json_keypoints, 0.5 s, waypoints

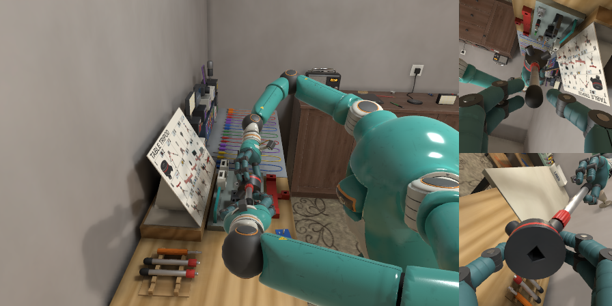R 446 7 255, 1 92 -39, 49 34 80, 56, tips 0 -38 145, 12 35 146, -12 35 146. L 449 197 324, 0 -94 -34, 96 9 -25, 26, tips 0 22 145, 12 -21 146, -12 -21 146. Base. Camera 453 751 747, 6 -88 -47, -100 -8 1
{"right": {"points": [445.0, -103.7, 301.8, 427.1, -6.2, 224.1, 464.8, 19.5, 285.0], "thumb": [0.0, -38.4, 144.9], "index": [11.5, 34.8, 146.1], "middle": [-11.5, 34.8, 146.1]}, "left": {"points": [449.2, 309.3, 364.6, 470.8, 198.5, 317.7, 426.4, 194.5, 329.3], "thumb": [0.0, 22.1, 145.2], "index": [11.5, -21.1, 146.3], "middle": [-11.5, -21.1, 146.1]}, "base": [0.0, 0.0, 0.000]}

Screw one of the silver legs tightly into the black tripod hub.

{"right": {"points": [444.8, -103.8, 301.8, 430.6, -3.8, 230.1, 461.1, 17.0, 279.6], "thumb": [0.0, -0.1, 131.2], "index": [11.5, 4.2, 136.4], "middle": [-11.5, 3.2, 136.4]}, "left": {"points": [447.2, 311.2, 361.9, 452.9, 205.4, 301.0, 441.0, 190.5, 343.3], "thumb": [0.0, 22.2, 145.1], "index": [11.5, -21.2, 146.2], "middle": [-11.5, -20.9, 146.1]}}
